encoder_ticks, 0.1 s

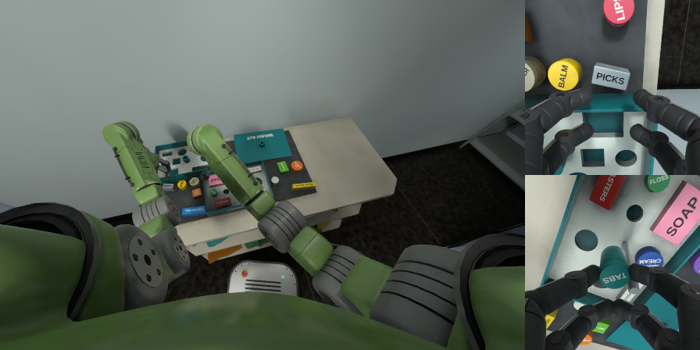R joints -48 16 50 46 109 146 118, 462 151 182, 16 -14 -98, 68 73 0, 22, tips 18 -17 146, 18 21 146, -18 6 145, -18 -5 146. L joints 36 18 30 63 124 143 13, 482 495 115, 0 0 -100, -27 96 0, 36, tips 19 26 147, 18 -26 147, -18 -26 147, -18 25 146. Torso joints 756. Base. Camera 101 7 788, 52 3 -85, 7 -100 0
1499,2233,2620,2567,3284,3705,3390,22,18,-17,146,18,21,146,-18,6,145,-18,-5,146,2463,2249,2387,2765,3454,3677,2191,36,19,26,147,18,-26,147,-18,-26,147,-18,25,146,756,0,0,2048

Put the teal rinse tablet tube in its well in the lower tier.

1483,2328,2550,2506,3346,3633,3468,7,18,-8,143,18,8,141,-18,-5,140,-18,6,140,2463,2253,2377,2774,3449,3684,2186,36,19,26,147,18,-26,147,-18,-26,147,-18,26,147,756,0,0,2048
